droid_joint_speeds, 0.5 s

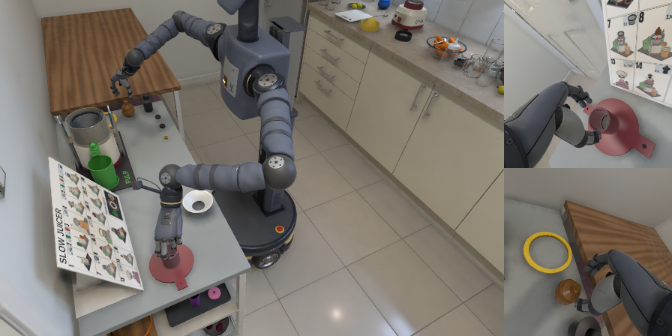R joints 64 81 -80 114 42 -74 88, 483 -459 863, -1 0 -100, 71 -71 0, 54, tips 15 12 125, 24 81 126, 6 81 126, -10 40 66, -21 39 59. L joints 71 68 -88 105 43 -85 104, 519 436 846, 0 0 -100, -49 -87 0, 54, tips 15 -12 125, 24 -82 125, 6 -82 126, -10 -40 66, -21 -39 59. Torso joints 657. Base. Camera 560 1033 1718, -34 -63 -69, -90 44 4

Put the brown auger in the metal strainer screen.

[-0.09, -0.02, -0.04, -0.03, -0.09, 0.09, 0.09, 0.56, 0.000, 0.009, 0.000, 0.000, -0.019, 0.001, 0.000, -0.010, 0.000, 0.000, 0.000, 0.000, 0.000, 0.000, 0.000, 0.00, 0.00, 0.00, 0.00, 0.00, 0.00, 0.00, 0.43, 0.000, 0.000, 0.000, 0.000, 0.000, 0.000, 0.000, 0.000, 0.000, 0.000, 0.000, 0.000, 0.000, 0.000, 0.000, 0.000, 0.000, 0.000, 0.000]
